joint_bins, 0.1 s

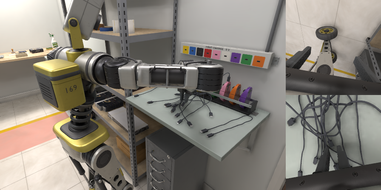R joints 94 69 -103 111 -95 67 53, 442 -292 975, 21 12 -97, -16 -97 -16, 19. L joints 23 41 -109 46 -42 27 -133, 145 336 523, -23 -31 -92, 96 -24 -16, 110. Torso joints 467. Base. Camera -333 -665 1408, 68 59 -43, 64 -77 -3

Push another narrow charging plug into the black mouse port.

123 133 127 129 127 116 112 44 128 128 128 128 128 128 128 255 128 128 128 128
